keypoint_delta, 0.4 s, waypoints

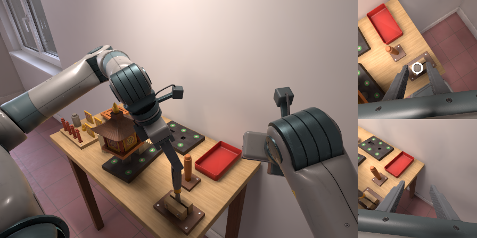R 194 372 412, 16 72 68, 97 2 -25, 64. L -28 430 473, 30 94 13, 39 0 -92, 45. Camera 660, -2 53 85, 100 4 0

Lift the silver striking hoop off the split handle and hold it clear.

R500500500 L499509501486499536517499462
